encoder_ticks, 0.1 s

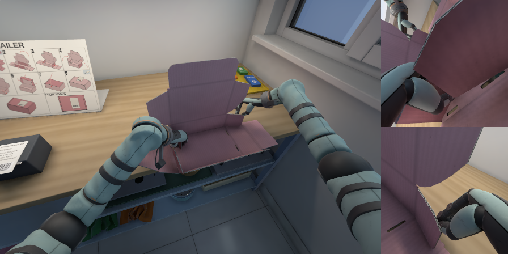R joints 62 44 -15 51 114 -89 4, 660 -283 845, -19 44 -88, 88 48 5, 0, tips 11 38 102, 19 42 106, 3 44 105. L joints 52 14 -29 98 57 -92 7, 555 -17 815, 31 8 -95, -41 91 -6, 0, tips 16 -38 101, 18 -47 104, 4 -46 103. Torso joints 168. Base. Head -7 33. Camera 195 -11 1284, 69 -10 -72, -12 -99 3
2750,2554,1880,2627,3340,1038,2093,0,11,38,102,19,42,106,3,44,105,2636,2203,1716,3162,2695,1004,2132,0,16,-38,101,18,-47,104,4,-46,103,168,0,0,2048,1969,2424

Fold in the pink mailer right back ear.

2693,2563,1913,2697,3376,1025,2022,0,11,38,102,19,41,105,4,43,105,2632,2200,1709,3144,2687,1016,2121,0,18,-61,87,16,-29,95,4,-41,99,167,0,0,2048,1969,2424
